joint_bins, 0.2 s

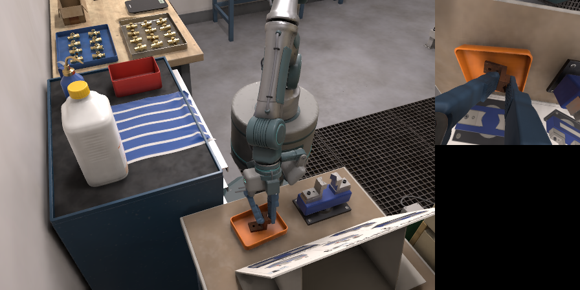R joints 25 21 118 21 24 -43, 531 -191 42, 34 1 -94, -1 100 0, 17. Torso joints 104. Base. Camera 1045 -416 841, -71 12 -69, 19 98 -2

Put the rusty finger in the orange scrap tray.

128 129 128 128 128 127 114 128 128 128 128
